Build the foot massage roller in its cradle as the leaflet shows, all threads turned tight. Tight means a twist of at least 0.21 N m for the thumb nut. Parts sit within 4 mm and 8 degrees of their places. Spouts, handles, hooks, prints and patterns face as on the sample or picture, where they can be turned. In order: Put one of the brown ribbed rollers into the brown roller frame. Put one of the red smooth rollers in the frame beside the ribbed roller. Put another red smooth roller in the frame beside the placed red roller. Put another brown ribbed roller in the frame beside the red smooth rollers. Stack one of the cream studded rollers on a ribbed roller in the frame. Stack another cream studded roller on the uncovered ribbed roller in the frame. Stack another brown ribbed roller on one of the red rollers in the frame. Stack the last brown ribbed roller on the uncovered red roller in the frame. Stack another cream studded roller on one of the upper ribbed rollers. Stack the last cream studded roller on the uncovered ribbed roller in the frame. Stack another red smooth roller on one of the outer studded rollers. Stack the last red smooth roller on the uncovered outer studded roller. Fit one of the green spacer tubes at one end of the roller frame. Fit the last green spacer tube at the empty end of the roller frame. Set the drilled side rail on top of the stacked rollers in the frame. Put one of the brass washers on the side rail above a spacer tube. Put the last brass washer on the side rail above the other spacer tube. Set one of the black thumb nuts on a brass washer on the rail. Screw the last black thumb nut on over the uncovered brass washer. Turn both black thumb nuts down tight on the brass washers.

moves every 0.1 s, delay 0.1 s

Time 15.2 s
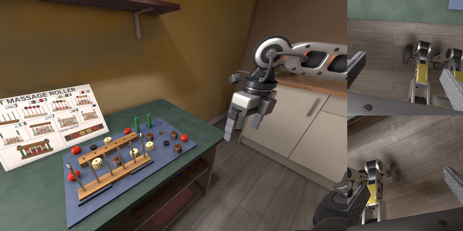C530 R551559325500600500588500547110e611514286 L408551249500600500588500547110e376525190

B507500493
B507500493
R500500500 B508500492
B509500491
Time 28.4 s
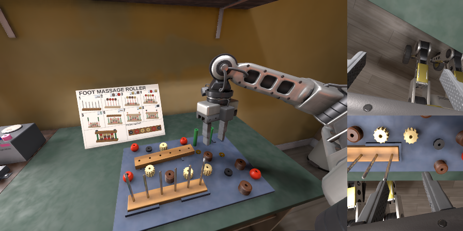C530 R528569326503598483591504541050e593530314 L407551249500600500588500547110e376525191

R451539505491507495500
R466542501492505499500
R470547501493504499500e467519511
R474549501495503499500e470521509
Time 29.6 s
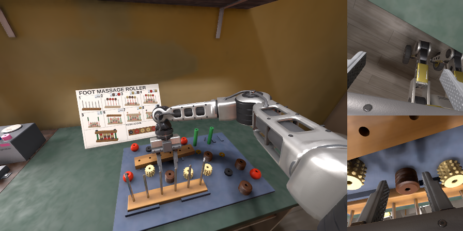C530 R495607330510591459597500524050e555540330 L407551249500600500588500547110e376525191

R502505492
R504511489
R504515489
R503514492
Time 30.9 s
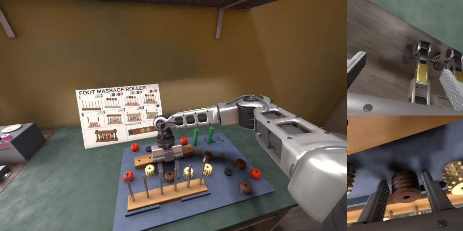C530 R496613325510591459597500523050e557543329 L407551249500600500588500547110e376525191

hold
R500499499
hold
R499499500
hold
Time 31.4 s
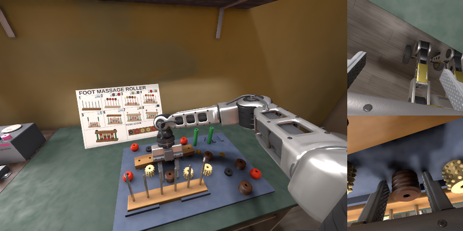C530 R496613325510590458597500523050e557543329 L407551249500600500588500547110e376525191

hold
hold
R500500500501499500483
hold
R500500500500500500500
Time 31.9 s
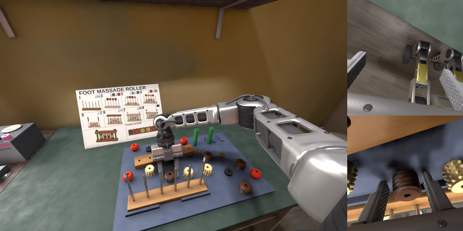C530 R496613325510591459597500523045e557542329 L407551249500600500588500547110e376525191

hold
R500497500
R500491499
R499481498
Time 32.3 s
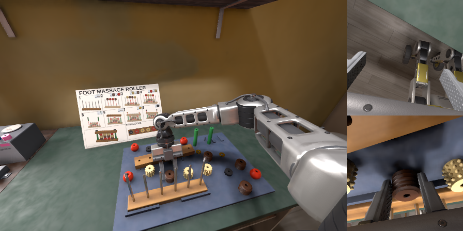C530 R496612325510591459597500523038e557542329 L407551249500600500588500547110e376524191

R497470497
R495461494
R492455491
R490453489e496478501 Le500500500
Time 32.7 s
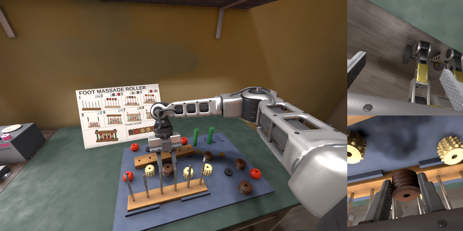C530 R494598323510591459597500523038e558537329 L407551249500600500588500547110e376525191

R489453488499500500500e494476500
R486456485
R482460480
R478470475
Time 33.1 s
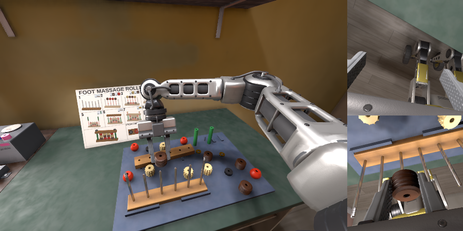C530 R488578317510591459597500523038e555528329 L407551249500600500588500547110e376524191

R475484472500500500500
R478497475
R485506484
R493508493
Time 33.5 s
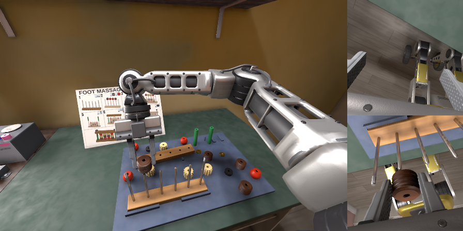C530 R479572306510591459597500523038e546524330 L407551249500600500588500547110e376524191

hold
R500501499
hold
hold
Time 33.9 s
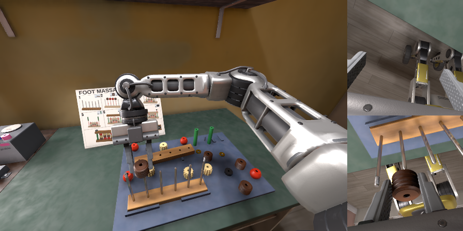C530 R478574305510591459597500523038e545525330 L407551249500600500588500547110e376524191

R501506502
R502513502
R501519501
R500526500
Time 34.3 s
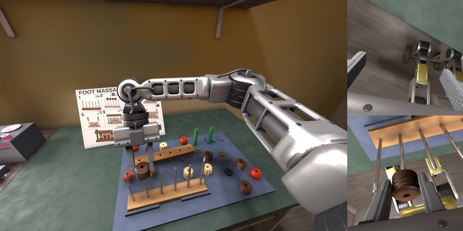C530 R478577306510591459597500523038e545526330 L407551249500600500588500547110e376524191

R500538500e498513501
R500548500e497518501
R500550500
R500545500
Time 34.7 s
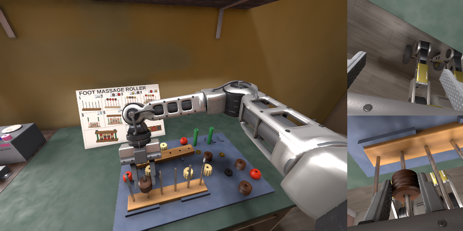C530 R478596306510590458597500523038e544533330 L407551249500600500588500547110e376525191

R500532500
R500518500
R500508500
hold
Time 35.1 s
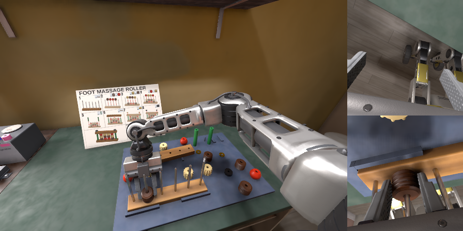C530 R478608306510591459597500523038e543541330 L407551249500600500588500547110e376525191

hold
R500500500
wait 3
R500500500500500500510
hold
R500497500
R500491500
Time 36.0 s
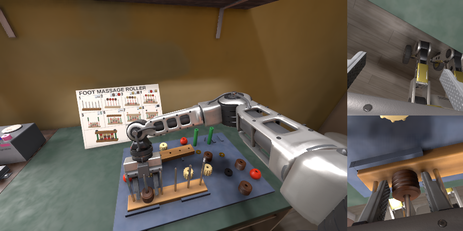C530 R478608306510591459597500523048e543541330 L407551249500600500588500547110e376525191

R500480500
R500466500500500500493
R500455500
R500450500
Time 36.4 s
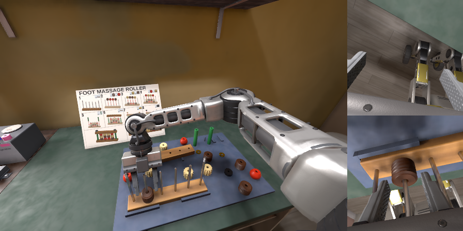C530 R478599306510591459597500523041e544537330 L407551249500600500588500547110e376525191

R500449500
R498452502499502500500e500475498
R493463506498505499500
R485483512496510499500
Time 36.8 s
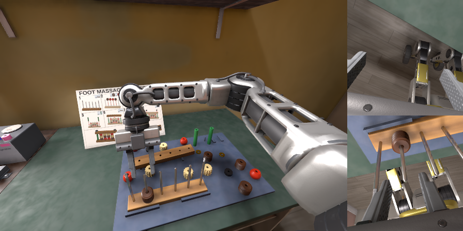C530 R478577306509591458598501522041e545527330 L407551249500600500588500547110e376525191

R479503518495514499500
R476521521494516500500
R475532522494517500500
R474537522494518500500
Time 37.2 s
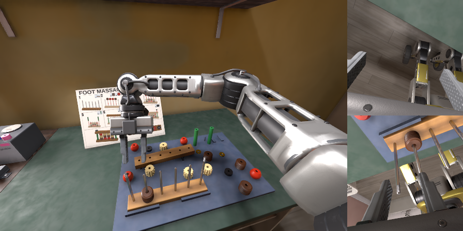C530 R470576313501587451600500503041e541528330 L407551249500600500588500547110e376524191

R475539521494517501500
R477539520495515501500
R481536517496513501500
R488527510498508501500
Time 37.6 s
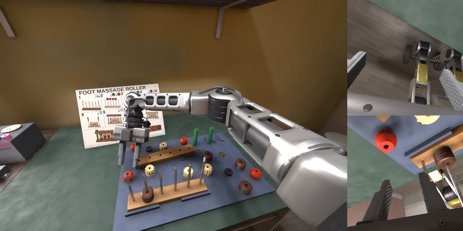C530 R460592322488582444598500479041e534539329 L407551249500600500588500547110e376524191

R494517505500504501500
hold
hold
R500500500500500500500
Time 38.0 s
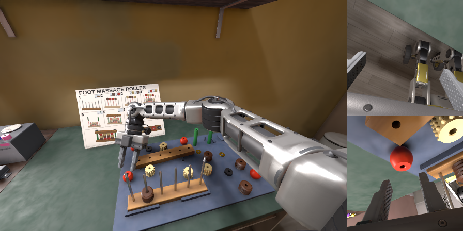C530 R456600325483581444596500471041e531544328 L407551249500600500588500547110e376524191

hold
hold
R500506500500500500507
R500513500
R500522500
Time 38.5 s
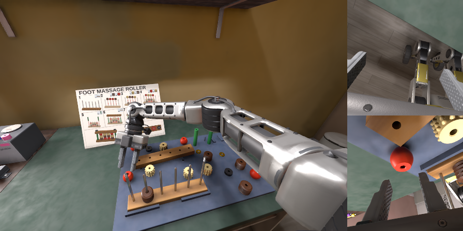C530 R456602325483581444596500471048e530545328 L407551249500600500588500547110e376525191

R500526500e494510497
R500522500
R500514500
R500507500
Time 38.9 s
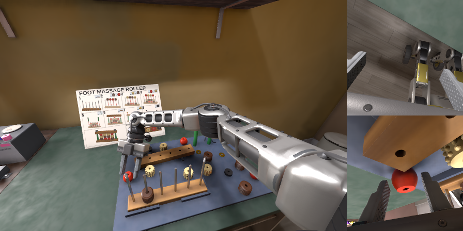C530 R456612325483581444596500471048e529550326 L407552249500600500588500547110e376525191

hold
hold
hold
R500500500500500500485
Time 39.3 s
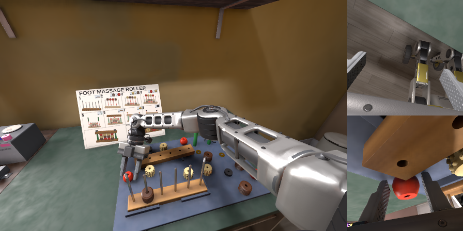C530 R456613325483581444596500471048e528550326 L407552249500600500588500547110e376525191

hold
hold
hold
R501496500
R501491499
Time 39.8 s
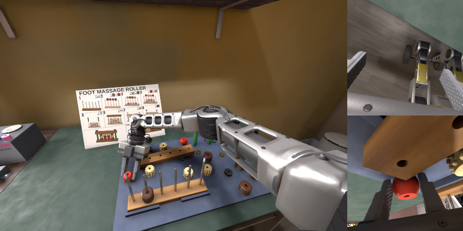C530 R456613325483581444596500471038e528550326 L407551249500600500588500547110e376525191

R504480498
R509468495
R516460493
R522458489
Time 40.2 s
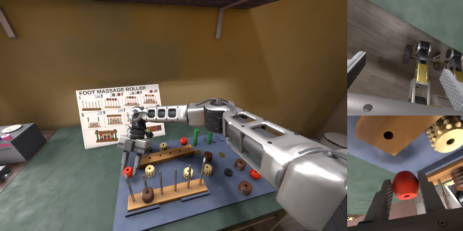C530 R459602324483581444596500471038e533545328 L407551249500600500588500547110e376525191

R526458487
R528458486e534477503
R530459485
R532462485
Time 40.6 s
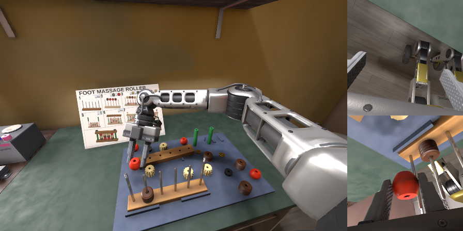C530 R470584318482581445596501470038e548536330 L407551249500600500588500547110e376525191

R534469484
R537481482
R533494483
R522503489
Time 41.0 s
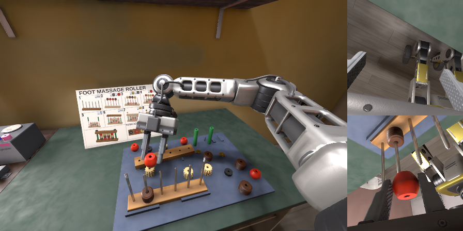C530 R485573311482581444596500470038e564530328 L407551249500600500588500547110e376525191

R511505495
R504503498
hold
R500501500
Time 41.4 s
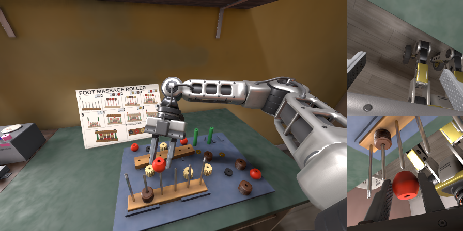C530 R490574308483581444596500471038e570531326 L407551249500600500588500547110e376525191

hold
hold
R500506500
R501512500
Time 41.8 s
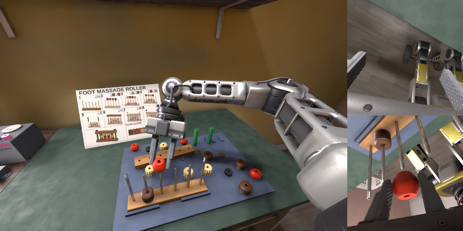C530 R490574308483581444596500471038e570531326 L407551249500600500588500547110e376525191

R501520500e500503500
R500526501e500508501
R500538500e497513501
R500548500
